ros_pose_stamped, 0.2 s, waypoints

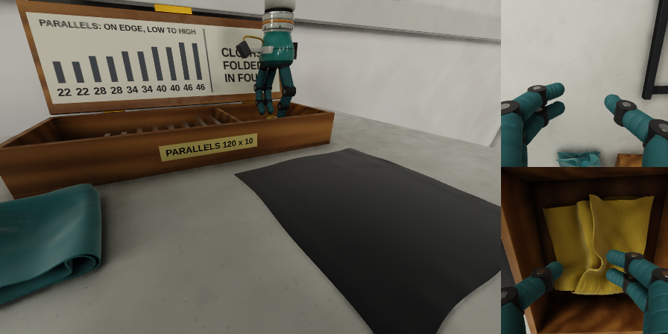R 599 -287 71, -1 1 -100, 100 0 -1, 47, tips 0 -32 145, 12 32 146, -12 32 146. L 404 404 146, 1 0 -100, 100 1 1, 44, tips 0 31 146, 12 -30 147, -12 -30 146. Base. Head -25 26. Camera 188 -39 160, 82 -38 -44, -42 -91 0
right_pose: {position: {x: 0.5987, y: -0.2868, z: 0.0710}, orientation: {x: -0.709, y: -0.706, z: -0.001, w: 0.006}}
right_gripper: {position: 0.0473}
right_thumb: {thumb_x: 0.0000, thumb_y: -0.0325, thumb_z: 0.1452}
right_index: {index_x: 0.0115, index_y: 0.0318, index_z: 0.1462}
right_middle: {middle_x: -0.0115, middle_y: 0.0320, middle_z: 0.1463}
left_pose: {position: {x: 0.4044, y: 0.4040, z: 0.1459}, orientation: {x: 0.705, y: 0.709, z: 0.005, w: 0.002}}
left_gripper: {position: 0.0438}
left_thumb: {thumb_x: 0.0000, thumb_y: 0.0311, thumb_z: 0.1456}
left_index: {index_x: 0.0115, index_y: -0.0299, index_z: 0.1468}
left_middle: {middle_x: -0.0115, middle_y: -0.0298, middle_z: 0.1465}
base: {forward: 0.0000, left: 0.0000, turn_left: 0.000}
head: {pan: -0.435, tilt: 0.454}

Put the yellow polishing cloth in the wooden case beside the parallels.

right_pose: {position: {x: 0.5942, y: -0.2870, z: 0.0690}, orientation: {x: -0.708, y: -0.705, z: 0.007, w: 0.017}}
right_gripper: {position: 0.0348}
right_thumb: {thumb_x: 0.0000, thumb_y: -0.0305, thumb_z: 0.1452}
right_index: {index_x: 0.0115, index_y: 0.0309, index_z: 0.1462}
right_middle: {middle_x: -0.0115, middle_y: 0.0310, middle_z: 0.1463}
left_pose: {position: {x: 0.4045, y: 0.4044, z: 0.1457}, orientation: {x: 0.705, y: 0.709, z: 0.000, w: 0.008}}
left_gripper: {position: 0.0436}
left_thumb: {thumb_x: 0.0000, thumb_y: 0.0312, thumb_z: 0.1456}
left_index: {index_x: 0.0115, index_y: -0.0296, index_z: 0.1468}
left_middle: {middle_x: -0.0115, middle_y: -0.0299, middle_z: 0.1464}
base: {forward: 0.0000, left: 0.0001, turn_left: 0.000}
